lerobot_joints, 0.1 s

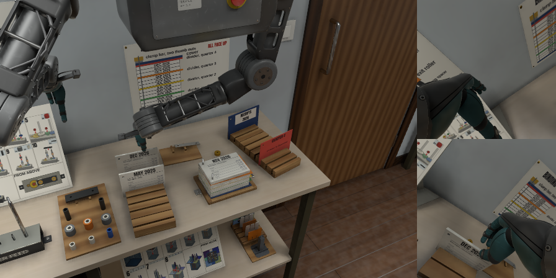R joints 2 -1 -87 74 -43 -81 100, 205 126 137, 13 -2 -99, 99 -7 13, 13, tips 15 32 124, 24 60 126, 7 61 125, -10 41 66. L joints -54 35 13 134 18 -45 22, 284 347 295, 0 0 -100, -100 0 0, 96, tips 15 12 123, 21 -106 124, 4 -106 125, -13 -107 122. Torso joints 681. Base. Camera -777 295 915, 73 -31 -61, -39 -92 0
{"right_j1.pos": 2.1, "right_j2.pos": -1.4, "right_j3.pos": -87.0, "right_j4.pos": 74.4, "right_j5.pos": -43.3, "right_j6.pos": -81.2, "right_j7.pos": 100.0, "right_grip.pos": 14, "right_thumb_x.pos": 14.9, "right_thumb_y.pos": 32.5, "right_thumb_z.pos": 124.3, "right_index_x.pos": 24.2, "right_index_y.pos": 60.5, "right_index_z.pos": 125.6, "right_middle_x.pos": 6.7, "right_middle_y.pos": 60.5, "right_middle_z.pos": 125.0, "right_ring_x.pos": -9.9, "right_ring_y.pos": 40.5, "right_ring_z.pos": 65.8, "left_j1.pos": -53.8, "left_j2.pos": 34.5, "left_j3.pos": 13.2, "left_j4.pos": 134.3, "left_j5.pos": 18.1, "left_j6.pos": -45.2, "left_j7.pos": 21.7, "left_grip.pos": 100, "left_thumb_x.pos": 15.1, "left_thumb_y.pos": 12.0, "left_thumb_z.pos": 123.1, "left_index_x.pos": 21.1, "left_index_y.pos": -105.7, "left_index_z.pos": 124.2, "left_middle_x.pos": 4.0, "left_middle_y.pos": -106.2, "left_middle_z.pos": 125.3, "left_ring_x.pos": -12.5, "left_ring_y.pos": -106.9, "left_ring_z.pos": 121.5, "t1.pos": 681.4, "forward.pos": 0.0, "left.pos": 0.0, "turn_left.pos": 0.0}

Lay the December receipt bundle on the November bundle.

{"right_j1.pos": 2.0, "right_j2.pos": -1.7, "right_j3.pos": -87.0, "right_j4.pos": 73.1, "right_j5.pos": -43.4, "right_j6.pos": -80.5, "right_j7.pos": 100.7, "right_grip.pos": 14, "right_thumb_x.pos": 15.0, "right_thumb_y.pos": 32.9, "right_thumb_z.pos": 124.3, "right_index_x.pos": 24.2, "right_index_y.pos": 60.5, "right_index_z.pos": 125.6, "right_middle_x.pos": 6.6, "right_middle_y.pos": 60.7, "right_middle_z.pos": 125.1, "right_ring_x.pos": -9.9, "right_ring_y.pos": 40.6, "right_ring_z.pos": 65.8, "left_j1.pos": -53.8, "left_j2.pos": 34.5, "left_j3.pos": 13.2, "left_j4.pos": 134.3, "left_j5.pos": 18.1, "left_j6.pos": -45.1, "left_j7.pos": 21.7, "left_grip.pos": 100, "left_thumb_x.pos": 15.0, "left_thumb_y.pos": 12.0, "left_thumb_z.pos": 123.1, "left_index_x.pos": 21.1, "left_index_y.pos": -105.7, "left_index_z.pos": 124.2, "left_middle_x.pos": 4.0, "left_middle_y.pos": -106.2, "left_middle_z.pos": 125.3, "left_ring_x.pos": -12.6, "left_ring_y.pos": -106.9, "left_ring_z.pos": 121.5, "t1.pos": 681.3, "forward.pos": 0.0, "left.pos": 0.1, "turn_left.pos": 0.0}
